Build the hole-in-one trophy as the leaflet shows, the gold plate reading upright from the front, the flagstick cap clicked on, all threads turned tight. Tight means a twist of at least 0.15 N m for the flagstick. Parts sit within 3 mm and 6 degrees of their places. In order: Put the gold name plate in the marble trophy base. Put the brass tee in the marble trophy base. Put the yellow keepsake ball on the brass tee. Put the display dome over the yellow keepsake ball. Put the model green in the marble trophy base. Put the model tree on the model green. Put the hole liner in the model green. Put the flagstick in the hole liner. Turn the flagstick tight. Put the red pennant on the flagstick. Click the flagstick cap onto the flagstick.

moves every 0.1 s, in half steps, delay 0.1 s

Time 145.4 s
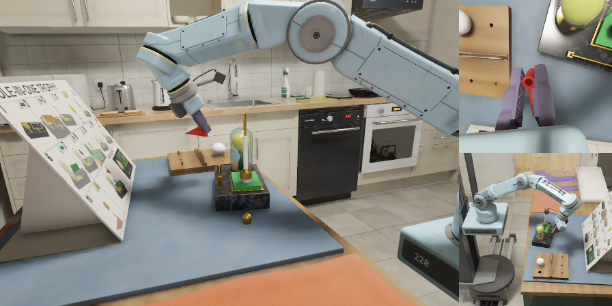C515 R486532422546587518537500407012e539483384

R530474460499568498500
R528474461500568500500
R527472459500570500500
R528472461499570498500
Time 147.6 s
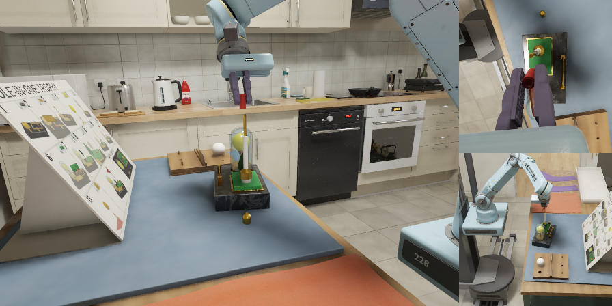C515 R505514394510587451402499480012e558460362

R502500489503500500500
R502500489503500500500
R502500489503500500500
R502500489503500500500
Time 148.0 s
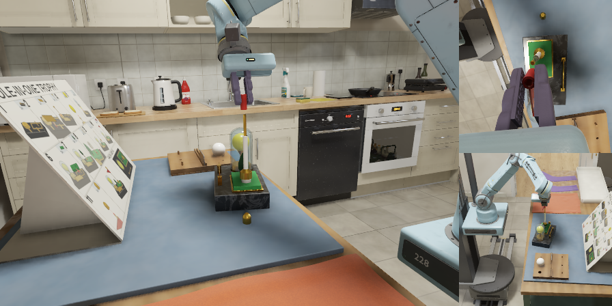C515 R505514391509588454402500480012e559460359

R502502489503500500500
R501504492503500500500
R501502494
R500502497
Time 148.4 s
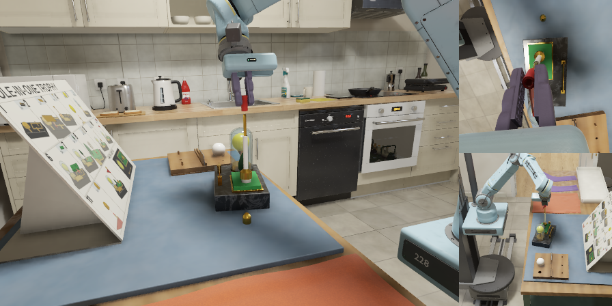C515 R506514389509589455402500480012e560459357

R500506500
R498510501
R500510500
R500512500
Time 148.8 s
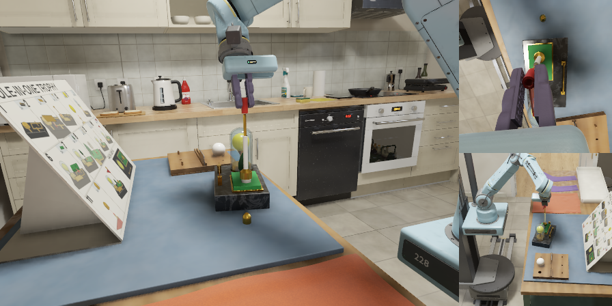C515 R505516389509589455402500480012e559460356

R500512500
R500512500
R500510500
R500510500
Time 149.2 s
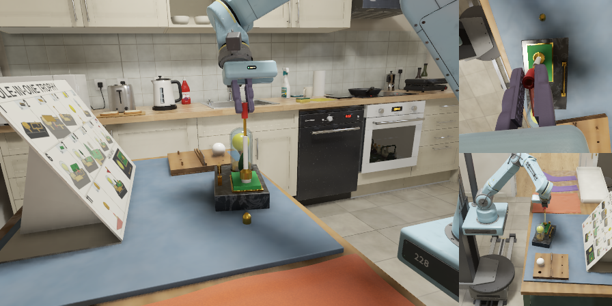C515 R505518389509589455402500480012e559461356

R500512500
R500512500
R500512500
R500510500
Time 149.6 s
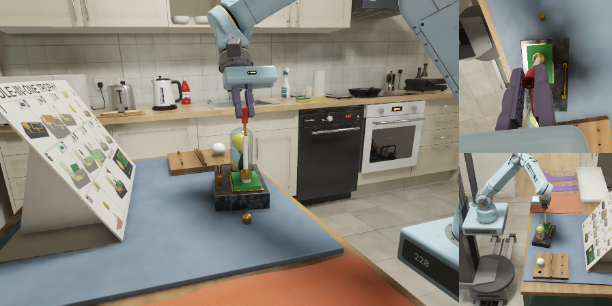C515 R505521389509589455402500480012e558462355

R500510500
R500512500
R500512500
R500510500
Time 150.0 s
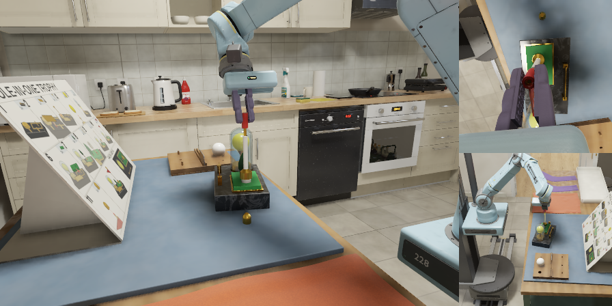C515 R505523389509589455402500480012e557463355

R500510500
R500512500
R500512500
R500510500
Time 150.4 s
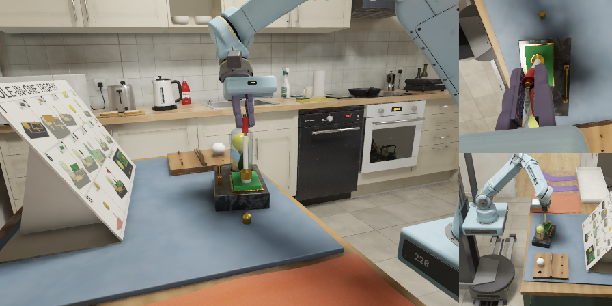C515 R505526389509589455402500480012e556463355

hold
hold
R500502500500500500510
R499502498
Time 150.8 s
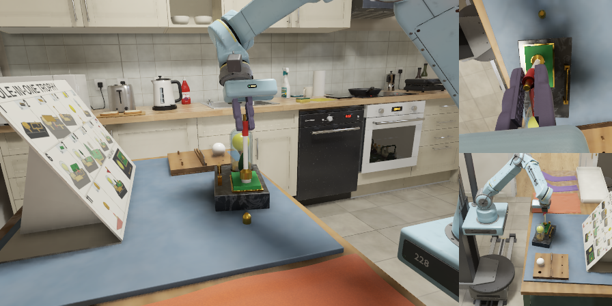C515 R505527389509589455402500480013e556464354

hold
hold
hold
R498496501
R495492504
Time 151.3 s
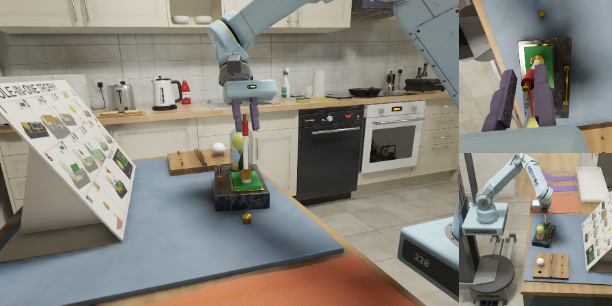C515 R505526389509589455402500480022e556464354

R494476512
R495458516500496500500
R502454509500480500500
R506462495497462500505
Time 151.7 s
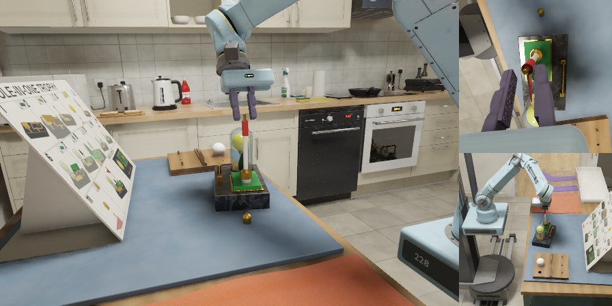C515 R505519391512589456404500474022e557461359

R509476486495446496500
R511490482495436496500
R513498478495432496500
R514500479494432495500e498502507
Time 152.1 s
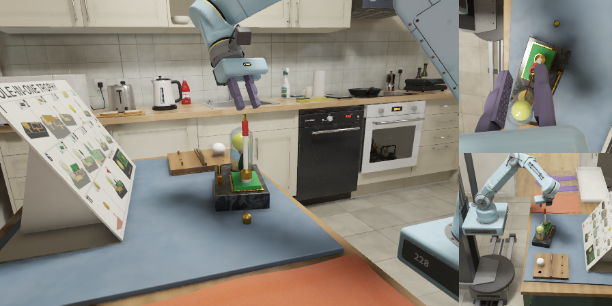C515 R507516387532587463425500434027e559459365

R514500482495432494500
R511500482495432494500
R511498482498434494500
R510500483498432494500
